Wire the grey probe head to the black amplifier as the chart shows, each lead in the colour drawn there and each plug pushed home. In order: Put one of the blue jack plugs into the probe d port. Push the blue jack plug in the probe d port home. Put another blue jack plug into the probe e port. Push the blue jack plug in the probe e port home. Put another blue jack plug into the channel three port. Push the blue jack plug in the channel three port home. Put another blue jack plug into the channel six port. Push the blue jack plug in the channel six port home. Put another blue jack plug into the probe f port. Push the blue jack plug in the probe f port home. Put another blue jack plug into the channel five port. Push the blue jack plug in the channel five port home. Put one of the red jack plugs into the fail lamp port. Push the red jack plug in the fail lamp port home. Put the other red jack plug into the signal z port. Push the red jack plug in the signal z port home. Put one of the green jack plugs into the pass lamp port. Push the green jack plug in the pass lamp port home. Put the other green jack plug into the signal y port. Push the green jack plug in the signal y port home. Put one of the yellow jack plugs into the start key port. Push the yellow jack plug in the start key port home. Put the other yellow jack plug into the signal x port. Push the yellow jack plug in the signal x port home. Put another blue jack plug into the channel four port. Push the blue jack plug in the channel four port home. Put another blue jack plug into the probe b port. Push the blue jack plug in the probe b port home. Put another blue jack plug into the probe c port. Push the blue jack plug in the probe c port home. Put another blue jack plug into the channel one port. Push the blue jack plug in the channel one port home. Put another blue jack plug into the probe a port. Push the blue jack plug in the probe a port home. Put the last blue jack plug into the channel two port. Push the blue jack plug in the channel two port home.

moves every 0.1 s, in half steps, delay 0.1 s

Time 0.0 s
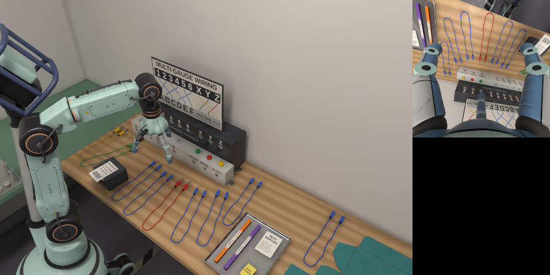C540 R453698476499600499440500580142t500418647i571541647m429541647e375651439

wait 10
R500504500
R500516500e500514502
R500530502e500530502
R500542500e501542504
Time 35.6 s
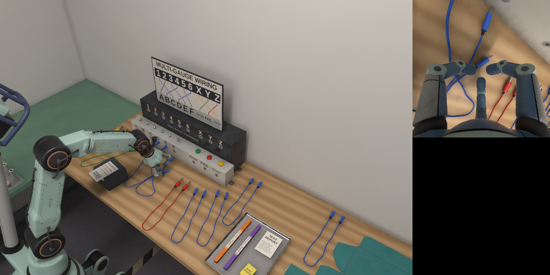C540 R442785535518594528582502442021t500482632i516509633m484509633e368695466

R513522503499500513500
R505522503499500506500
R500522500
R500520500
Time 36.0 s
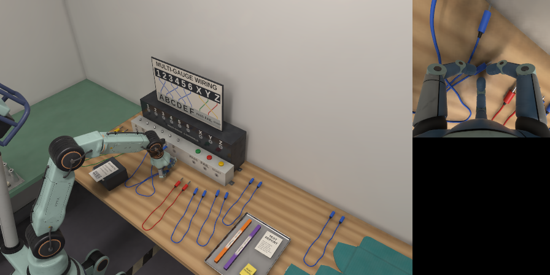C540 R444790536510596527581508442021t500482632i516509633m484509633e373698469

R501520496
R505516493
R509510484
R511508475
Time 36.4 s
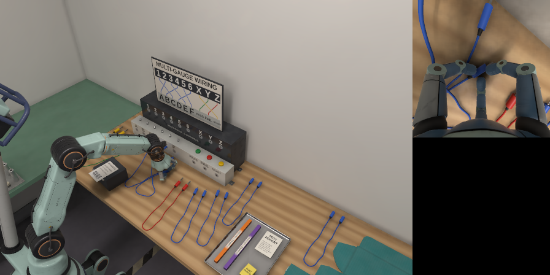C540 R445793535510596528581508442021t500481633i516508631m484509633e374698469

R511502473
R508494478i500501502
R503478487500500498500i500500501m498502501
R497464495501502494500m499501500
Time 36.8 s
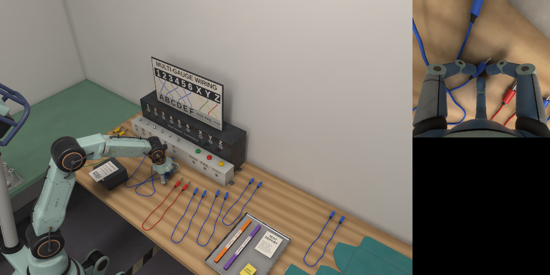C540 R447792530510596528581508442021t500481633i516509633m484509633e373697467

R485460495503510485500
R474464493503514477500i500500499
R473472496501514473500
R477480497497514476500
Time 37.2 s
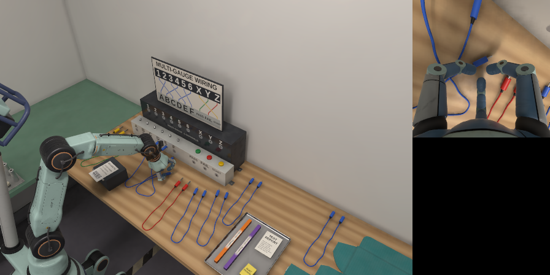C540 R443784529524593528577499437021t500482632i516509633m484509633e363691462

R481484498494514479500
R481482498490512480500
R479482498488512482500
R481486498488512482500
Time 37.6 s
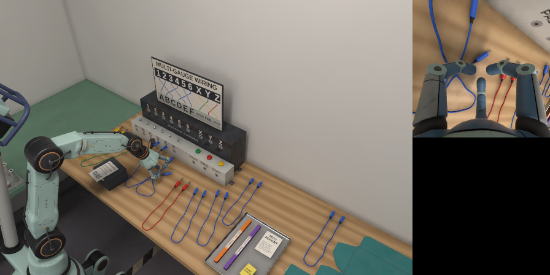C540 R439780528541589520570483430021t500482633i516509632m484509633e357689458

R489490498491508488500
R498496500
hold
hold
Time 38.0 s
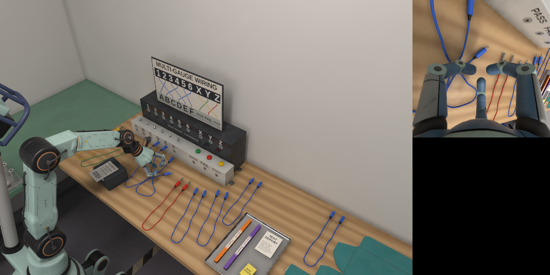C540 R438778528548586513565475428021t500482633i516509632m484509633e356689458

R516518507500510500500
R532536516500518500500t500503499i497498498m503498498
R537544521500518500500t500501500i500500501m501500500
R532542516500516500500t500503498i497498498m504498498
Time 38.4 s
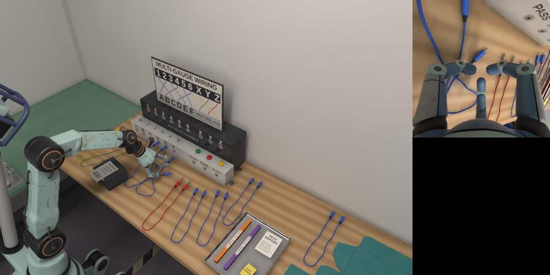C540 R442783530549587509558475423019t500483632i515509632m485509632e361692465

R520538508500510500500t500499501i501501501m499500501
R509534504t500502500i497498499m502498499
R500526502t500504498i495497497m505497497
R500518500t500504500i497498501m503498501
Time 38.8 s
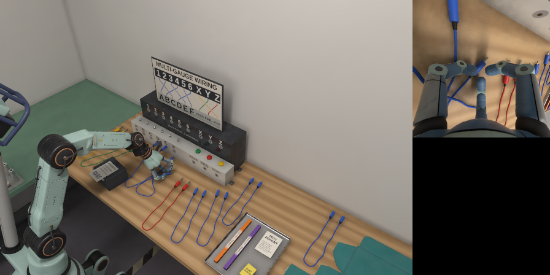C540 R446791531549587506554475419015t500484632i514508631m486508631e365695469

R500512498t500499501i498499502m498501502
R500510500i498499502
Rt500501499i499499500m502498499
R500508500t500504498i497498498m505496497
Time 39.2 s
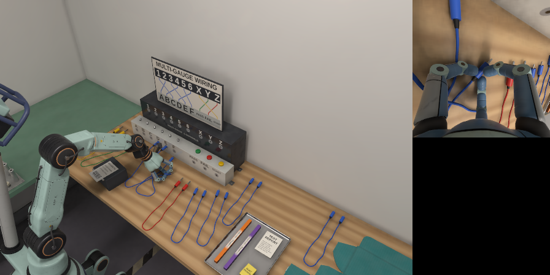C540 R446793531550586506554475419014t500485632i511506631m486509633e366695469

R500510500
hold
R500510498
Ri497498500
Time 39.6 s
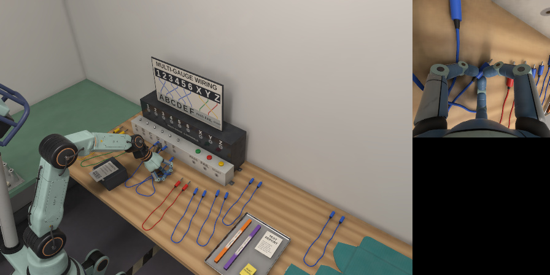C540 R446793532550586507554475419011t500486632i511506629m488508632e366695469

Ri497499501
hold
R502506500
R502494500
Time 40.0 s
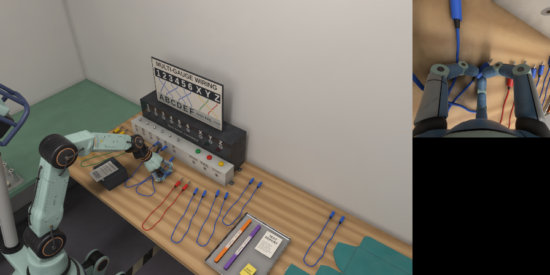C540 R446793531550586507554475419010t500486632i510505629m488508632e366695469

R500478500
R496466499t500504498i497499500m505496497
R490460500502496498500i497498498m506496496
R478454501501488494500t500505497i496498498m506495496
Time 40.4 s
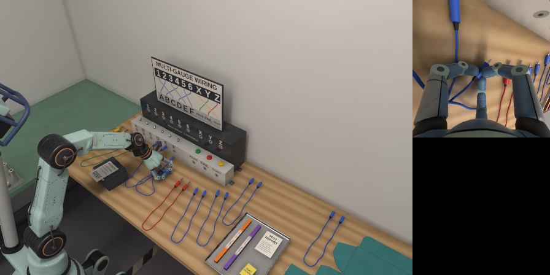C540 R445788531550587506554475420009t500486633i508505630m488508632e363693467

R464444501502482489500t500506496m507495495
R449428502503476485500m507494494
R439414502505470483500
R435408503505468483500t500507495i497498499m509493493
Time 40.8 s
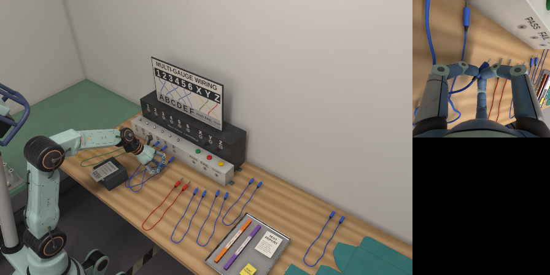C540 R437774532556581516563471428007t500486633i506504629m489508632e353687454

R438410505507468484500t500508495i496498498m510493492
R440412504507470484500t500508494m510492492
R439410502509470484500t500509494i496498498m511491491
R437410503509468486500t500509493m511491490
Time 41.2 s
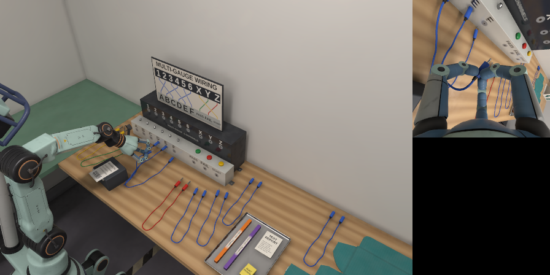C540 R423754534560572534574465443006t500486633i505503627m489508633e343684436

R439412502512468487500m511490490
R439410502512468487500i498500501m510490490
R442412504512468487500i501501503m508489490
R455428518510472490500i502502505m507489491
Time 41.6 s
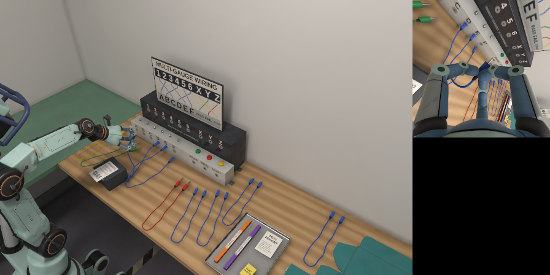C540 R410734535557562554582461459003t500486633i503501625m491509632e337685420

R474450534507478494500
R508486560498488502500i503503506m506488491
R536516584491496508500t500506495i507504507m503490493
R551534596490500510500
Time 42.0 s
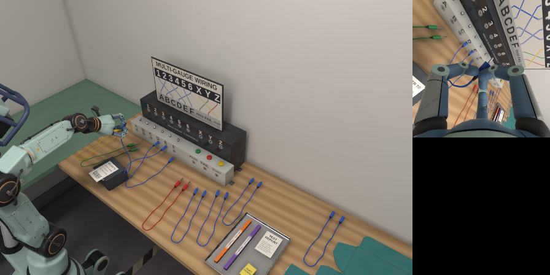C540 R407726544550560562586460469004t500486633i503501625m491509632e341684429

R553536595489500508500t500507494i506504507m504489492
R552534591491498508500t500509493i503502505m506489491
R552534593489500508500t500510492i497499500m509488490
R552536591489500508500t500511492i494497497m510488489
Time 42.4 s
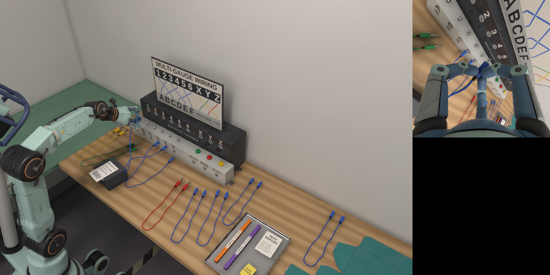C540 R418734565545569557589464473009t500486633i508505631m489508632e352687454

R549542590491500508500
R545558577493500506500
R537572560495500503500
R526568537496500503500
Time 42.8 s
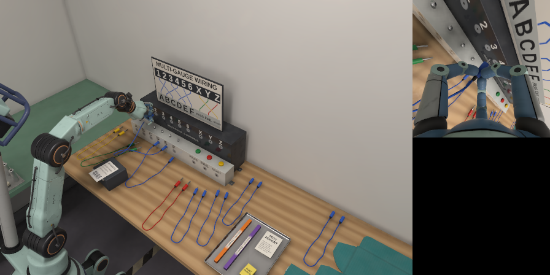C540 R428745583541576551591467475008t500486633i506504630m489508632e363696475

R517558521i497498499m510488489
R508532509t500509493i500500502m508489491
Rt500508493i502501503m506490492
hold
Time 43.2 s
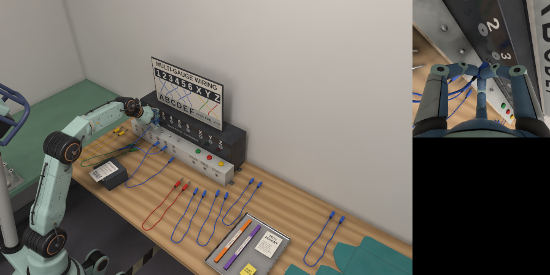C540 R431755587540577550592468476007t500485633i506503629m489507632e365699478

hold
Rt500509493
hold
hold
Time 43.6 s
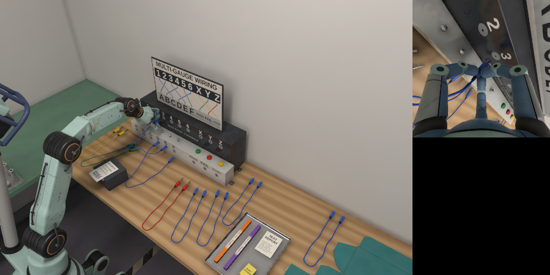C540 R431755587540577550591468476009t500485633i507504631m488507632e365699478

R509500504
R516500509i499499499m507490492
R517502511
R510500510
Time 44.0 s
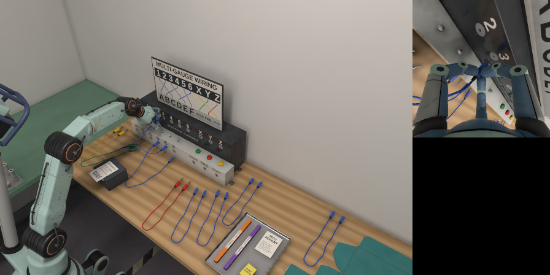C540 R433755588540577550592468476009t500485633i508504631m488507632e366701480

R506500509
R506500507
hold
R503500504
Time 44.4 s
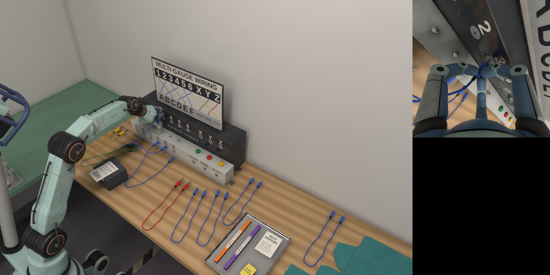C540 R434755590540577550592468476009t500485633i508504630m488507632e367702482

R503500504507502494500
R503500504514506489500t500510493i498498499m508490492
R501500504519508486500t500511492i497497498m509490491
R501502504521508483500t500510493i498498499m508491492
